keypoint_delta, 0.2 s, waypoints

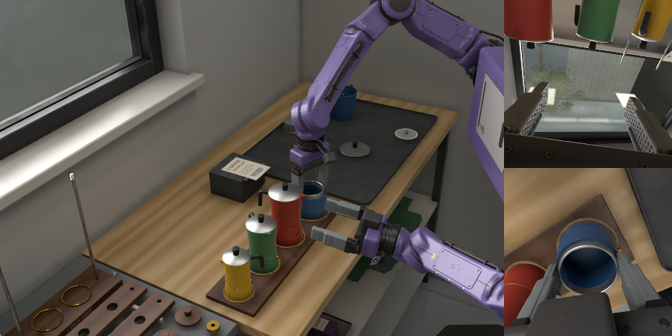R 110 856 1284, 0 100 0, 79 0 61, 71. L 117 761 1020, -92 -14 37, -37 0 -93, 94. Camera 940, -2 52 85, 100 5 0

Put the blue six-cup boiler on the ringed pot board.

R501501500508500506491500494 L500500500
